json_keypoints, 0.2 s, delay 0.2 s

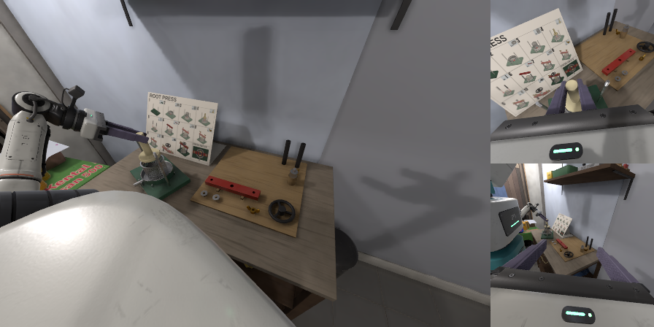R 375 -294 410, 22 96 -18, 97 -23 -6, 128. L 254 699 218, 76 -14 -63, -18 -98 0, 27. Base. Head 43 41. Camera 131 58 552, 55 51 -66, 68 -73 0
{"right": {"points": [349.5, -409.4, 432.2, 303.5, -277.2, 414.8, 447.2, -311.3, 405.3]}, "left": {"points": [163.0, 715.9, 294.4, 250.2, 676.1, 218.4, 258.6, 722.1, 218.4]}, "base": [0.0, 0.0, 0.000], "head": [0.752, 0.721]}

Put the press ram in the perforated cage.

{"right": {"points": [349.8, -409.4, 432.2, 303.8, -277.3, 414.7, 447.5, -311.4, 405.2]}, "left": {"points": [161.6, 717.0, 286.5, 251.2, 690.7, 210.4, 254.8, 710.4, 210.4]}, "head": [0.750, 0.721]}
